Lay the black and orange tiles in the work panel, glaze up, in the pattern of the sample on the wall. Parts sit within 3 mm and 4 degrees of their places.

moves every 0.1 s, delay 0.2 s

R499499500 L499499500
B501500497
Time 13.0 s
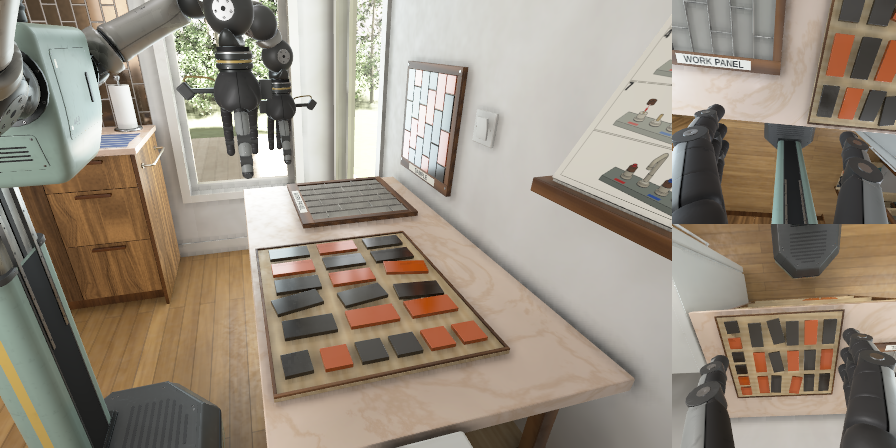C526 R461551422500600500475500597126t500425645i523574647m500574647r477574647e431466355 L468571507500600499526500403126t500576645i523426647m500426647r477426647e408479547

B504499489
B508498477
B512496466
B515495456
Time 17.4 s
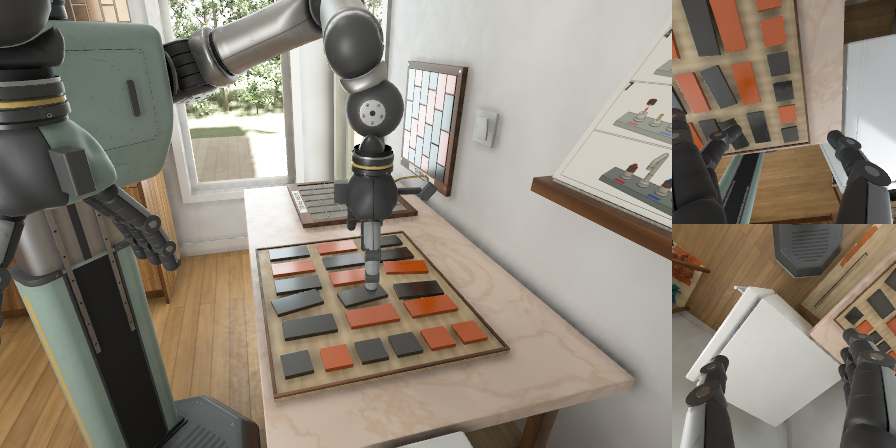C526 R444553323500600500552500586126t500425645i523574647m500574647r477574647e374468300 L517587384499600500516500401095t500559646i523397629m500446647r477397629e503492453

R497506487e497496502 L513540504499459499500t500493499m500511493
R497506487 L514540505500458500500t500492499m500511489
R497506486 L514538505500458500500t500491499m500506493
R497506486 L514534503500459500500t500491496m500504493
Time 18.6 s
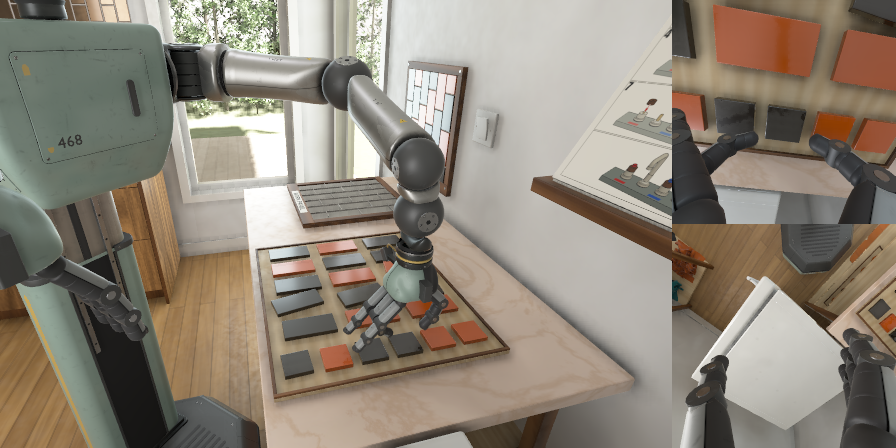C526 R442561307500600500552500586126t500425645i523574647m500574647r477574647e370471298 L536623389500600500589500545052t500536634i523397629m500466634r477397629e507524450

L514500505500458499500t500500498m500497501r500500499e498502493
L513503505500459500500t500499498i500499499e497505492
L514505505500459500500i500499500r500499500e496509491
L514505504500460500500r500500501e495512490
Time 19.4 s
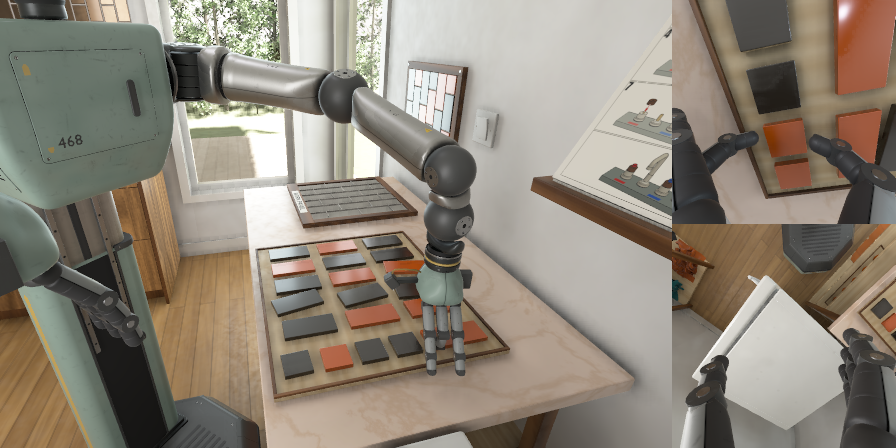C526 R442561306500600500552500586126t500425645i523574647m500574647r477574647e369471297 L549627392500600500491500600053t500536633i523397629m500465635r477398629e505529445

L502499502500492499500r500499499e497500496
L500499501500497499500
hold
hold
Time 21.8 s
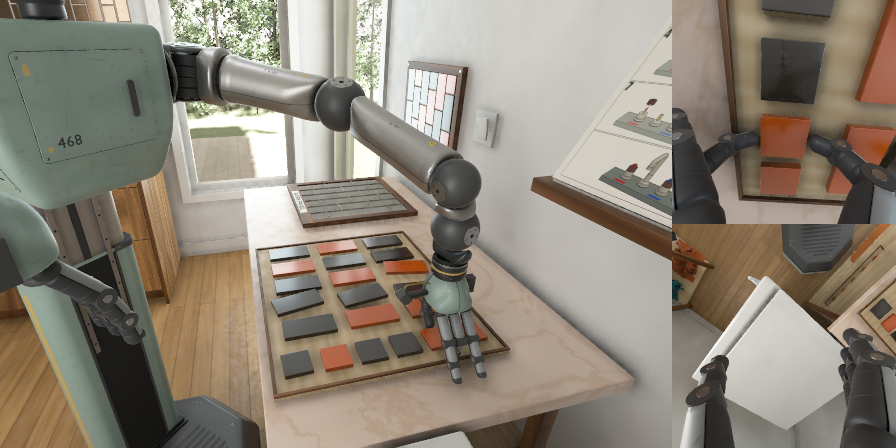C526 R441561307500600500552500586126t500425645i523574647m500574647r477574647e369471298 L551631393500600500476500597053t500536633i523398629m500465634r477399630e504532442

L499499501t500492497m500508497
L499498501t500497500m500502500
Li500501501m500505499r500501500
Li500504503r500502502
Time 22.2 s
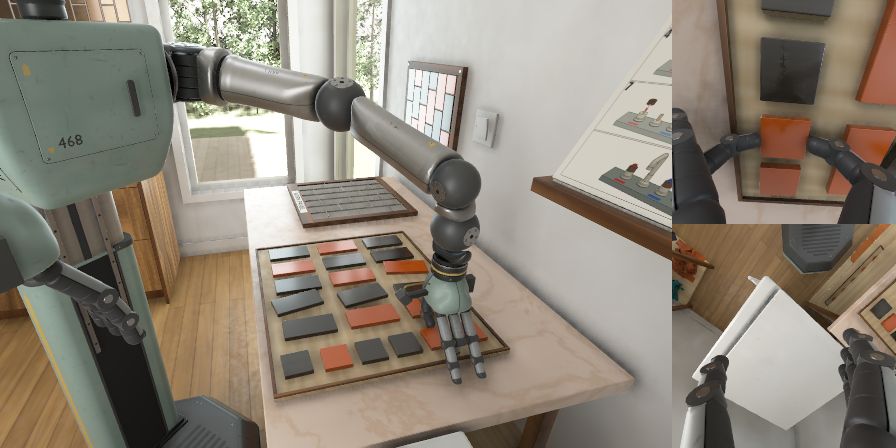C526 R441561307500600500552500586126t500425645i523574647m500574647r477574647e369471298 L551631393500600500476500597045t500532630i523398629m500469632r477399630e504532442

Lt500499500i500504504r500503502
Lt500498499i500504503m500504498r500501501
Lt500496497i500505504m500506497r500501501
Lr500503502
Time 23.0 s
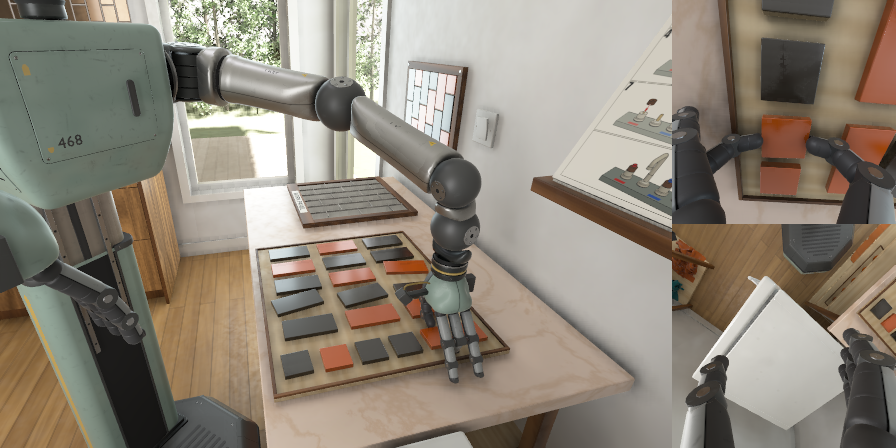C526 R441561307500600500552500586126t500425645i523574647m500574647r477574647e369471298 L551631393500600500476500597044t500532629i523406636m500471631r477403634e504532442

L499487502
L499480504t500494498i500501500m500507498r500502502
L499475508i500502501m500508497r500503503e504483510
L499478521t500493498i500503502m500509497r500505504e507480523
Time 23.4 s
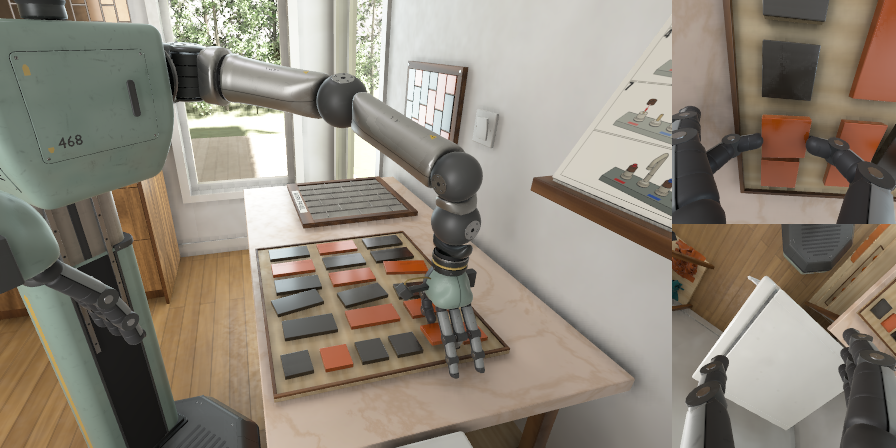C526 R441561307500600500552500586126t500425645i523574647m500574647r477574647e369471298 L551626393500600500476500597044t500532629i523407637m500471631r477404634e505529445

L500483535e508484536
L500492546499500500500t500492498i500504502m500511497e508492547
L502496552t500492497i500504502m500512496r500503502e506494549
L501500554t500491497i500504503m500513496r500504502
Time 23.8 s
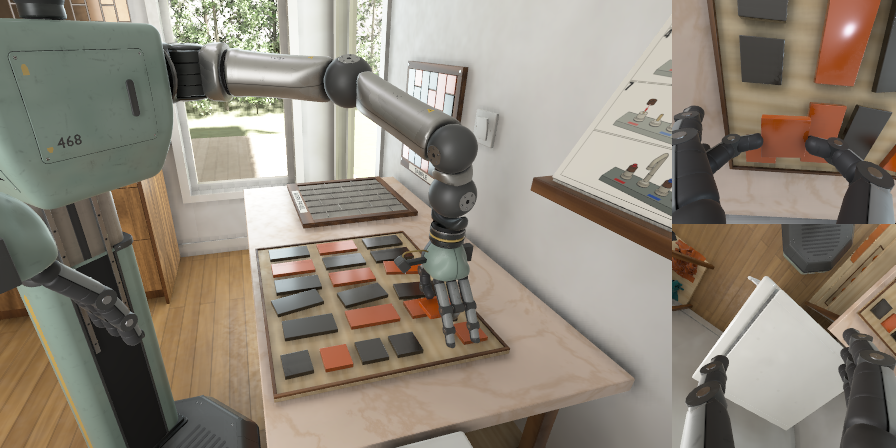C526 R441561307500600500552500586126t500425645i523574647m500574647r477574647e369471297 L551619406501600500476501597043t500531629i523410639m500471630r477409638e509521461

L501499553i500503502m500514495
L500500554t500490496i500504502r500504502
L501499553t500489496i500504502m500515495r500505503
L501499554i500504502m500516494r500506503
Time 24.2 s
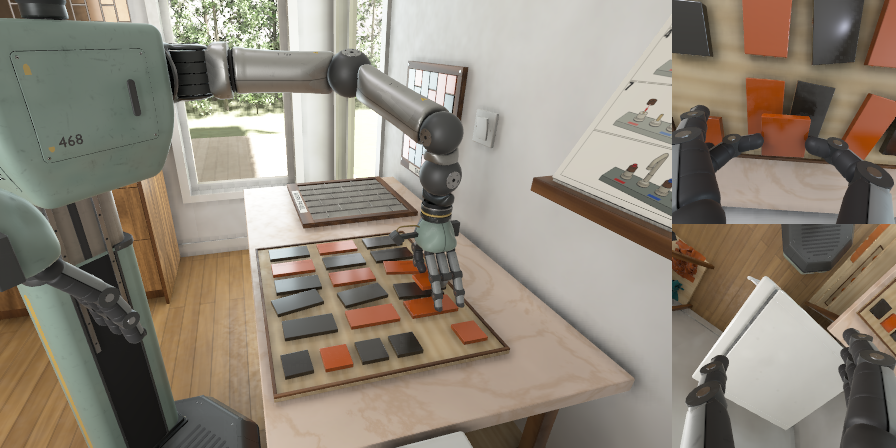C526 R442561307500600500552500586126t500425645i523574647m500574647r477574647e369471297 L552620429501600499476501597042t500531630i523415641m500471631r477413640e509520483

L501499553t500488495i500504502m500517493r500506503
L501499552499500500500
L501499553i500504502r500504502e488497535
L500499554e486497532
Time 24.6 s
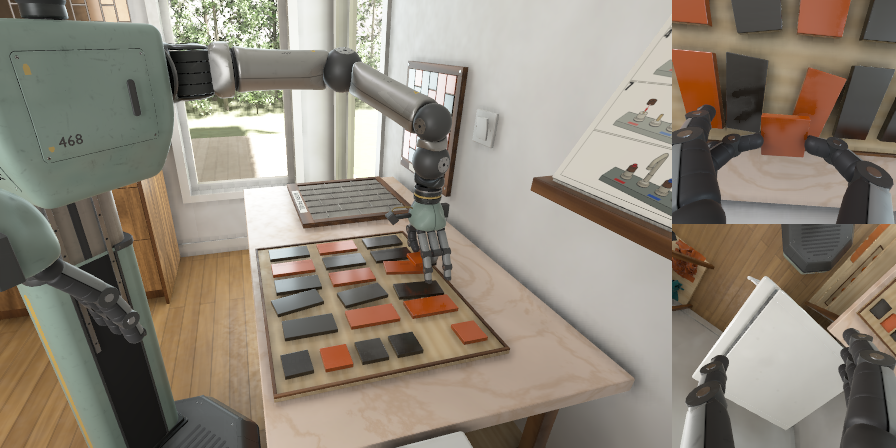C526 R442561307500600500552500586126t500425645i523574647m500574647r477574647e369471297 L553620452501600498476502597042t500531630i523419644m500471631r477419643e504520501

L500499554e487498530
L500500552
L501500552
L501499552
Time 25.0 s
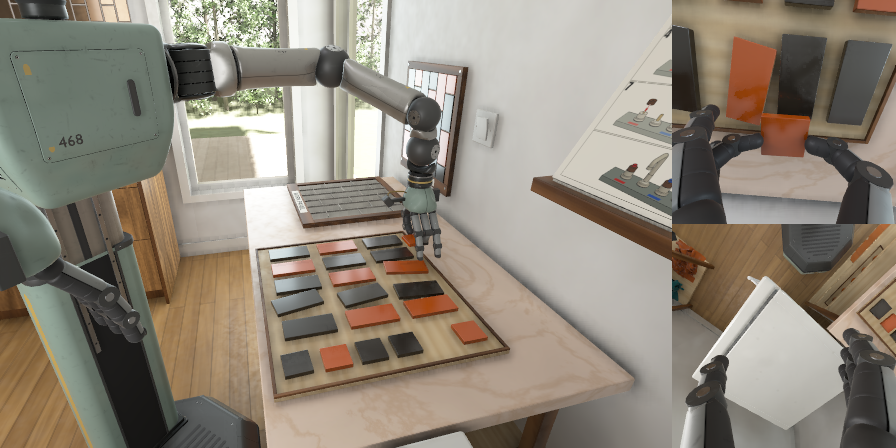C526 R442561307500600500552500586126t500425645i523574647m500574647r477574647e370471297 L553620475501600498476502597042t500531630i523422645m500471631r477421645e498519515

L500499553500500500500
L500499552
L500499554
L500499552
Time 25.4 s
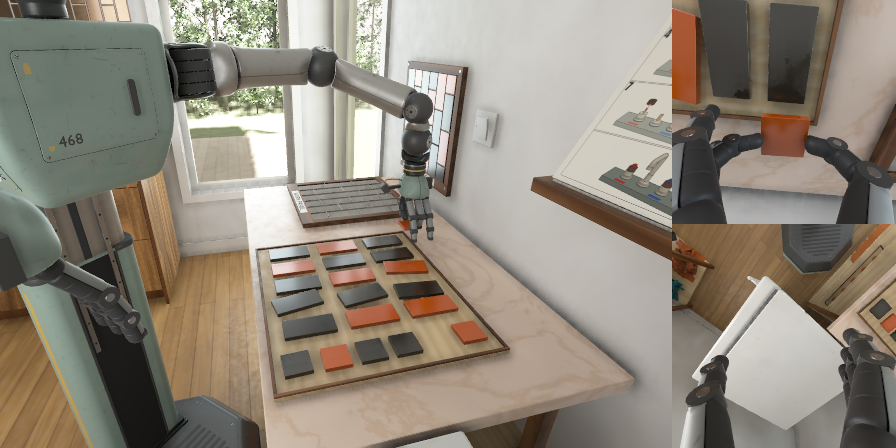C526 R442561307500600500552500586126t500425645i523574647m500574647r477574647e370471297 L554620499500600498476502597042t500531630i523422645m500471631r477422645e491520525

L500499553500500500500
L501500551
L500502551
L500504551500500499500
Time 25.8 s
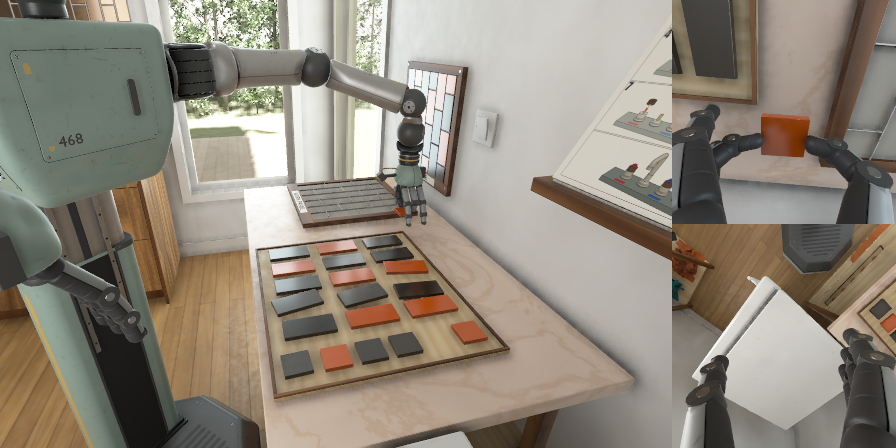C526 R442561307500600500552500586126t500425645i523574647m500574647r477574647e370471297 L554620521500600497476503597042t500531630i523422645m500471631r477422645e487521530

L500505547
L500505537
L500504527500500500500
L500503516
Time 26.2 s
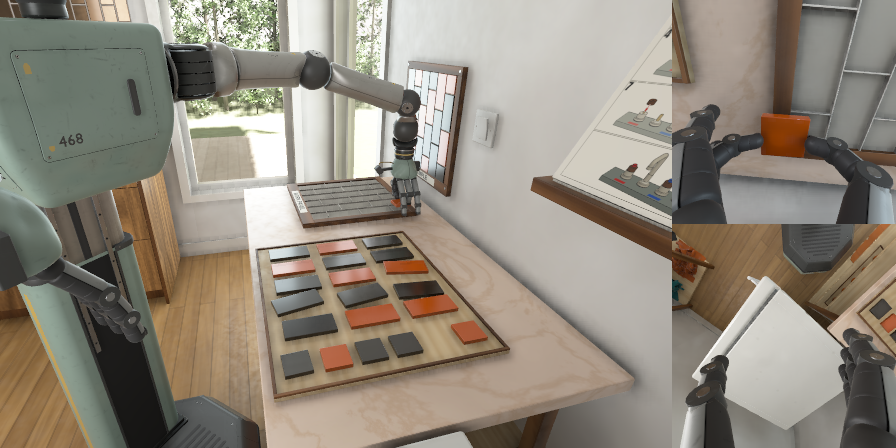C526 R442561307500600500552500586126t500425645i523574647m500574647r477574647e370471297 L555623542501600497476503597042t500531630i523422645m500471631r477422645e487523530

L499502508
hold
L498499500
hold
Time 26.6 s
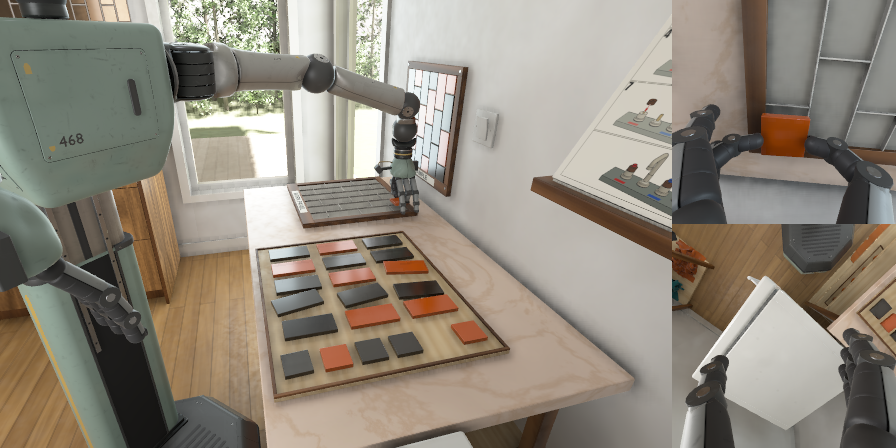C526 R442561307500600500552500586126t500425645i523574647m500574647r477574647e370471297 L555624546500600497476504597042t500531630i523422645m500471631r477422645e489524528

hold
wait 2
L498498497
hold
hold
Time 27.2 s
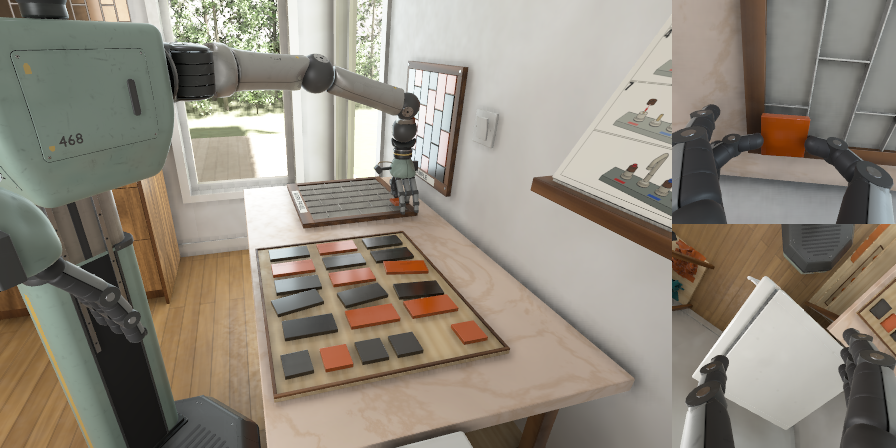C526 R442561307500600500552500586126t500425645i523574647m500574647r477574647e370471297 L555624546501600497476503597042t500531630i523422645m500471631r477422645e488524528

hold
Li500490495r500490495
hold
Li500491495r500491495
Li500491494r500491494
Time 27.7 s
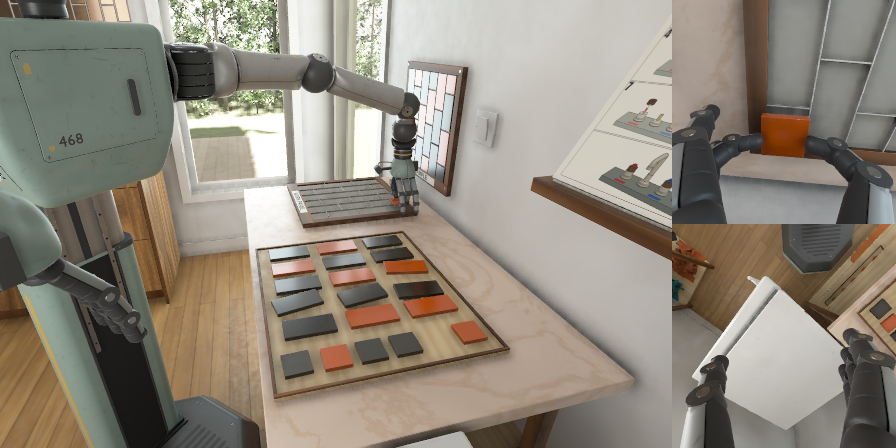C526 R442561307500600500552500586126t500425645i523574647m500574647r477574647e370471297 L555624546501600497476503597042t500531630i523418643m500471631r477417643e488524528

Li500491494r500491494
Li500491494r500491494
Li500491493r500491493
Li500492494r500493494
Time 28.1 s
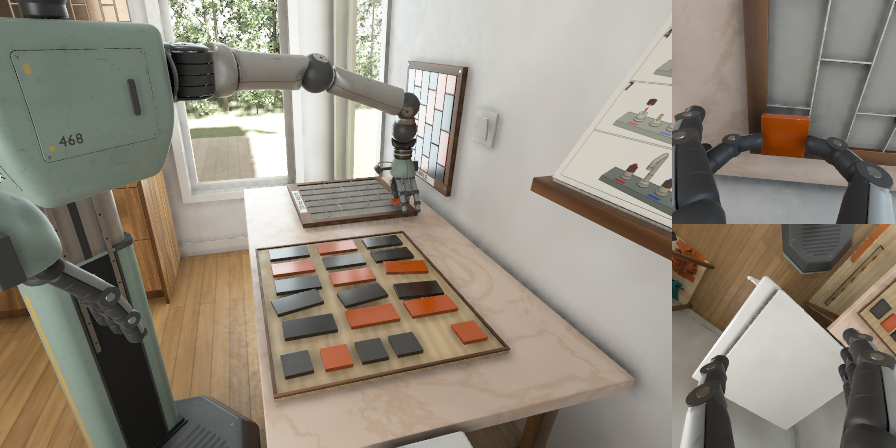C526 R442561307500600500552500586126t500425645i523574647m500574647r477574647e370471297 L555624546501600497476503597042t500531630i523407636m500471631r477406636e488524528

hold
hold
L498503500
L498508500
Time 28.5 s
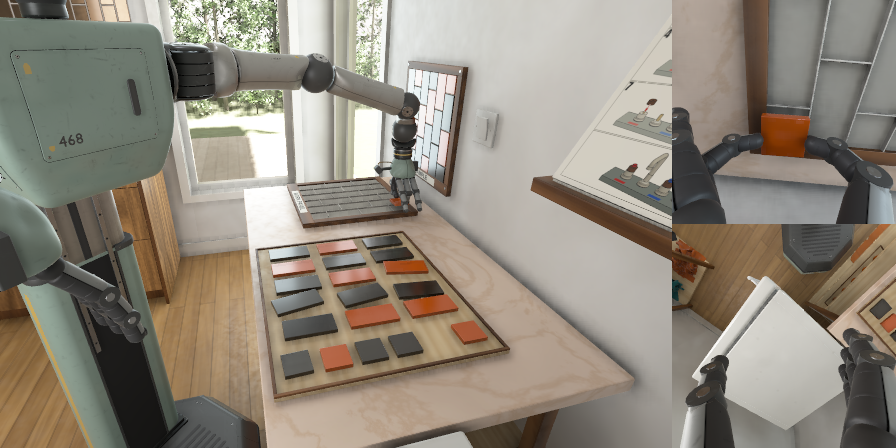C526 R442561307500600500552500586126t500425645i523574647m500574647r477574647e370471297 L555624546501600497476503597042t500531630i523398630m500471631r477399630e488524528

L498508500
L497506500
L498505500
L498503500501500499500
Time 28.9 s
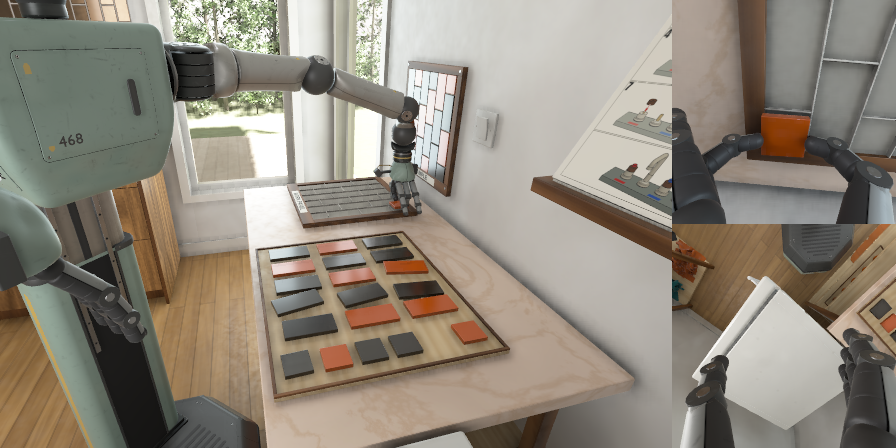C526 R442561307500600500552500586126t500425645i523574647m500574647r477574647e370471297 L555628546500600497476503597042t500531630i523397629m500471631r477398629e489526527

L498502499
hold
hold
hold
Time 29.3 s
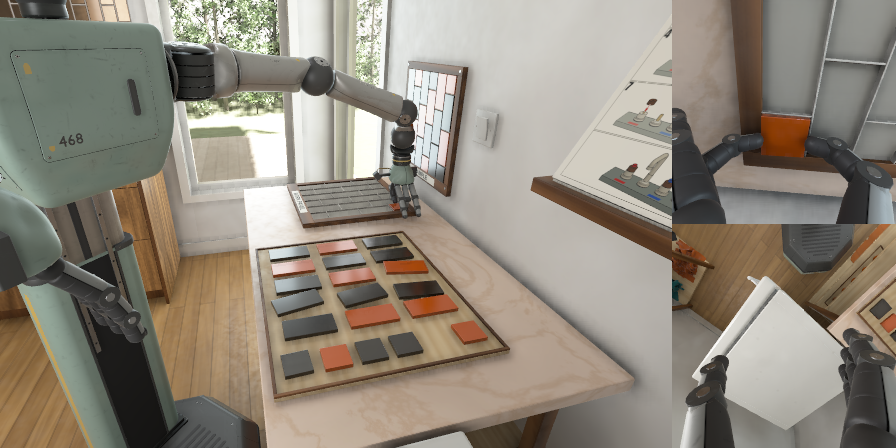C526 R442561307500600500552500586126t500425645i523574647m500574647r477574647e370471297 L555629546501600498476503597042t500531630i523397629m500471631r477398629e488526528

Lt500494498i500499499m500509497r500499499
Lt500500501i500501500m500501500r500501500
Lt500501500i500501500m500499500r500501500
Li500499500r500500501
Lt500502500i500500501m500498500r500499500
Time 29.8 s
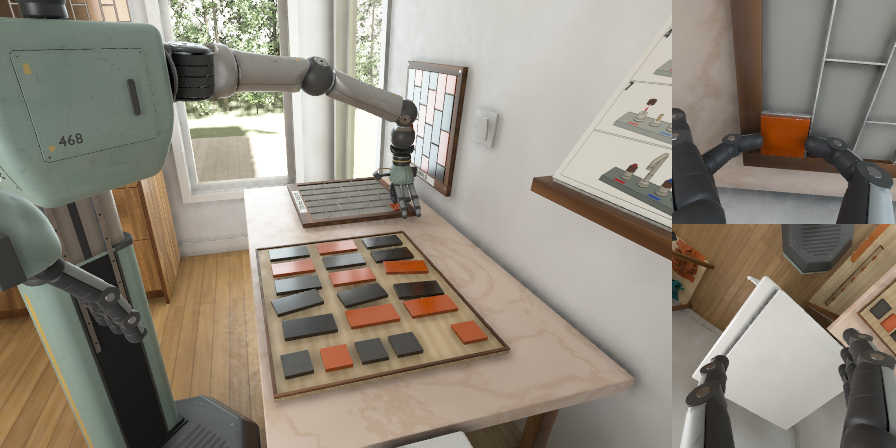C526 R442561307500600500552500586126t500425645i523574647m500574647r477574647e370471297 L555629546501600498476502597042t500531630i523398630m500471631r477399629e488526528

Lt500502500i500499500m500498500
Lt500503500
Lt500503501
L499496500t500503501
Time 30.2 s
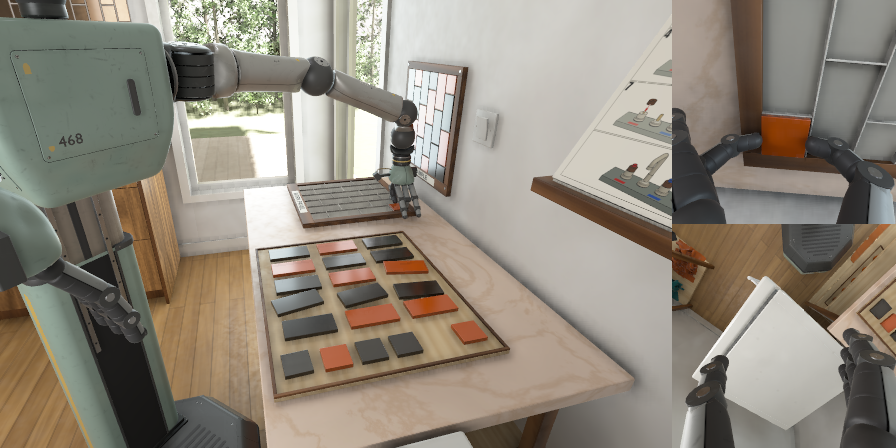C526 R442561307500600500552500586126t500425645i523574647m500574647r477574647e370471297 L555629546501600498476502597045t500532629i523397629m500469631r477398629e488526528

L499489500t500503501
L497482497
L495477491t500500499
L491479479500499500500t500499499
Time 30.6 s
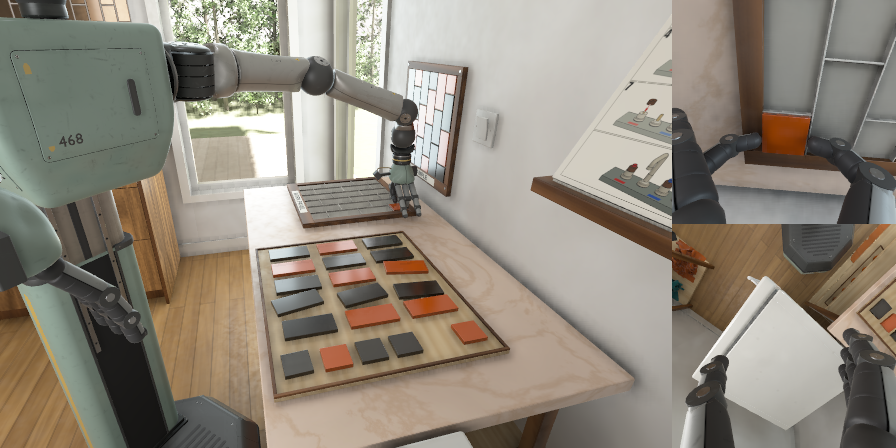C526 R442561307500600500552500586126t500425645i523574647m500574647r477574647e370471297 L555627546501600498476503597048t500535630i523397629m500469631r477398630e487524529

L487486464500498500500t500498499
L484492454
L484496450500498500500
L483498448500498501500
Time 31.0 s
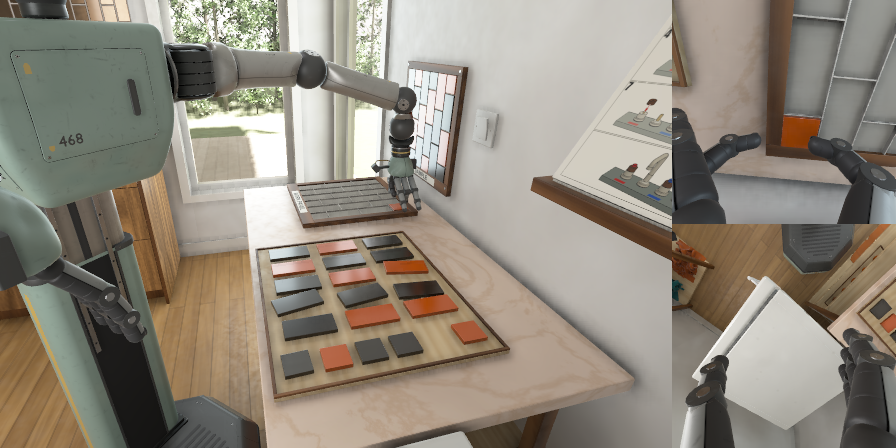C526 R442561307500600500552500586126t500425645i523574647m500574647r477574647e370471297 L551620534502600498475503597048t500534629i523397629m500469631r477398630e481522536

L482499449500498501500
L482499448500498500500
Re502500501 L482498447500498500500e508496493
L483498449500498500500
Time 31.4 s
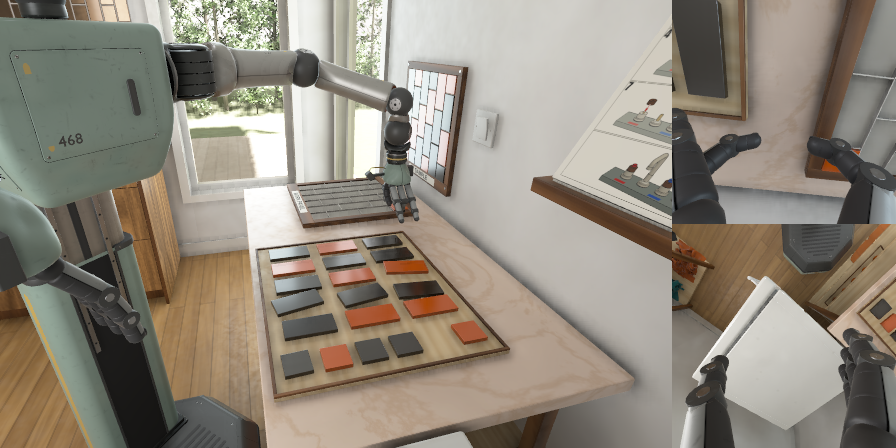C526 R442561307500600500552500586126t500425645i523574647m500574647r477574647e370471297 L544620512501600498472502596047t500533629i523397629m500469631r477398630e480521537

L483498448500498500500r500499499
L481500448500498501500
L483499448
L483498448499498500500
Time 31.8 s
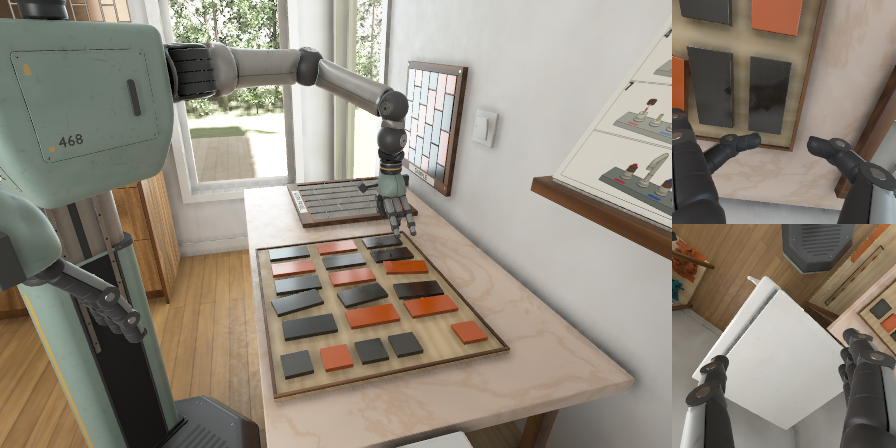C526 R442561307500600500552500586126t500425645i523574647m500574647r477574647e370471298 L537620490501600499469501595047t500533629i523397629m500469631r477398629e485520532

Re501500500 L482499449e520497476
L482500449500498501500e523495470
L482501447500498501500
L482505448500498500500
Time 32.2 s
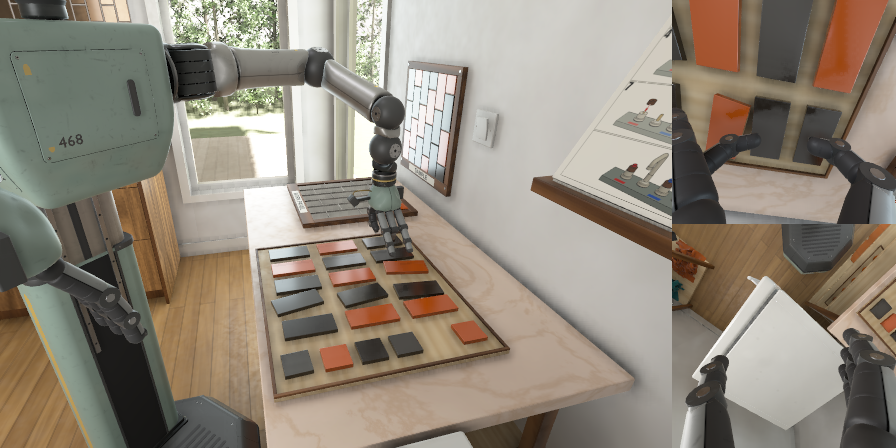C526 R442561307500600500552500586126t500425645i523574647m500574647r477574647e370471298 L530620467501600499466501594047t500533629i523397629m500469631r477397629e494519522

L483508448500498500500
L483509450500498500500
L483510451499498500500
L485509458e514505462
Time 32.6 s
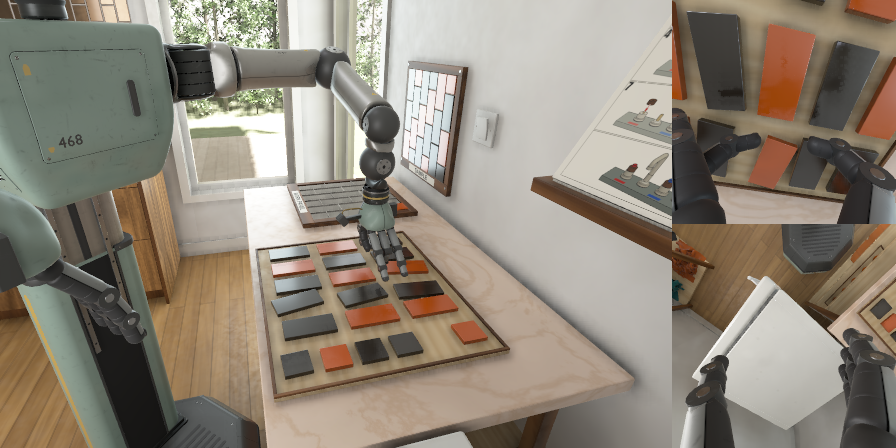C526 R442561307500600500552500586126t500425645i523574647m500574647r477574647e370471298 L523623445500600500463500593047t500533629i523397629m500469631r477397629e503521505

L489506469500499500500
L493502478500499500500
L495501489
L497500496
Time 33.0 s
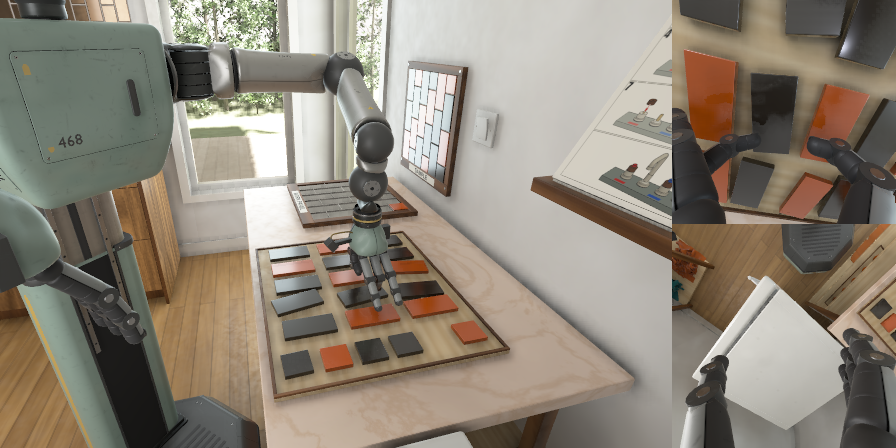C526 R442561307500600500552500586126t500425645i523574647m500574647r477574647e369470298 L518626428500600500461500592047t500533629i523397629m500469631r477397629e507523492

hold
hold
hold
hold
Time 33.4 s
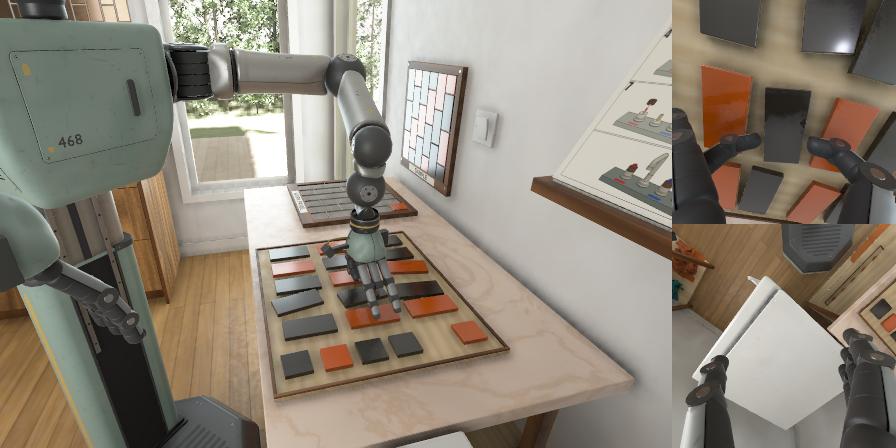C526 R441561307500600500552500586126t500425645i523574647m500574647r477574647e369471298 L517627426500600500461500592047t500533629i523397629m500469631r477397629e507523491

hold
L500499502
hold
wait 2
L500505501t500503504m500497503
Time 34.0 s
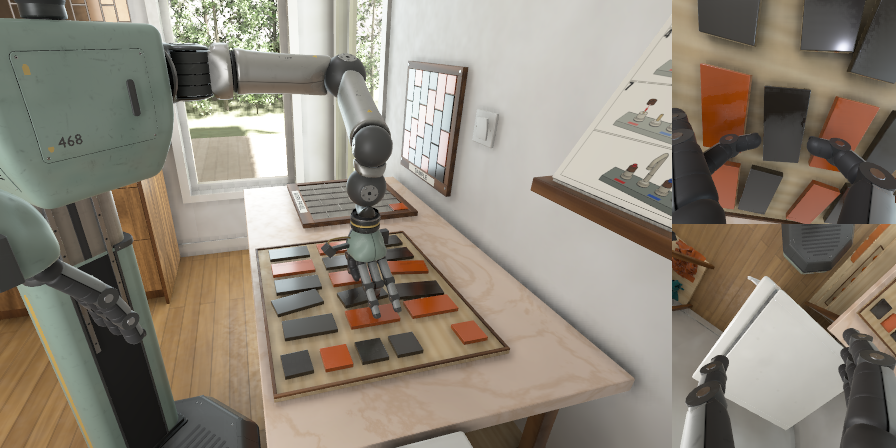C526 R441561307500600500552500586126t500425645i523574647m500574647r477574647e369471298 L517627426500600500461500592047t500533629i523397629m500469631r477397629e507523491

L500510502
L499510502
L500507501501500499500
L499505500
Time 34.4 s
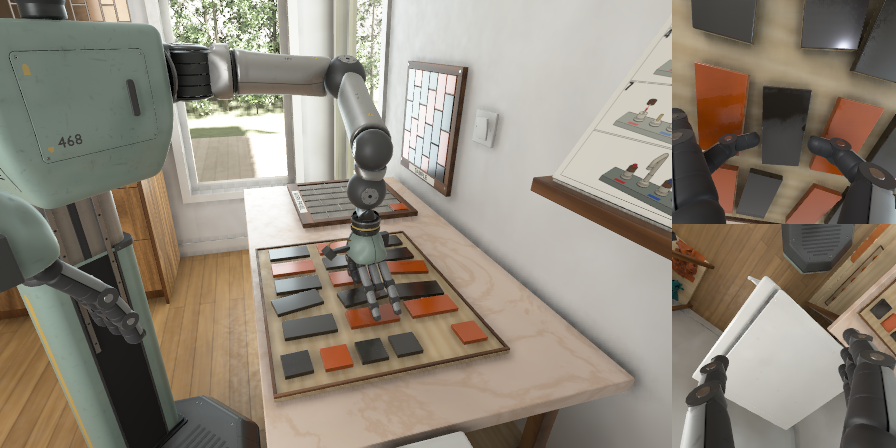C526 R441561307500600500552500586126t500425645i523574647m500574647r477574647e370471298 L518629427500600500461500592052t500535632i523397629m500466634r477397629e507525491

L499503501
hold
Lt500501500r500501501
hold
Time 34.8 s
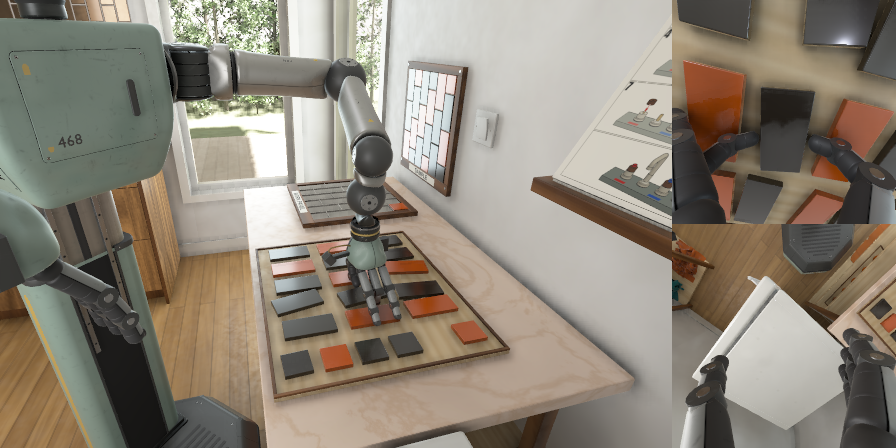C526 R441561307500600500552500586126t500425645i523574647m500574647r477574647e370470298 L518631427501600501461499592052t500535632i523397629m500465634r477397628e507526490

hold
L499501501t500497497m500503497
Lt500493497m500507497
Lt500490497m500510497r500501501
Lt500500501m500502500
Lt500500501i500502502m500504499r500505504
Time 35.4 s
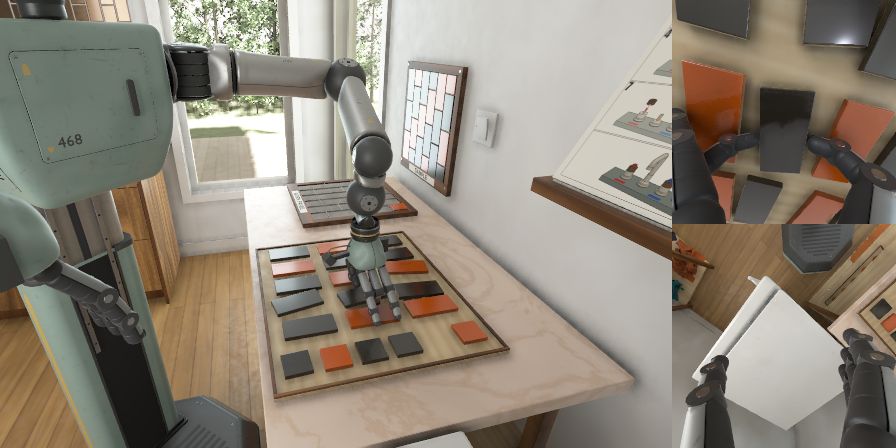C526 R441561307500600500552500586126t500425645i523574647m500574647r477574647e370471298 L518631427501600501461500592046t500532630i523397629m500469632r477396628e507526490

Li500503503r500506505
Lt500499499i500504503r500506505
Li500503503r500506505
Lt500496497m500505497
Li500505504r500506505
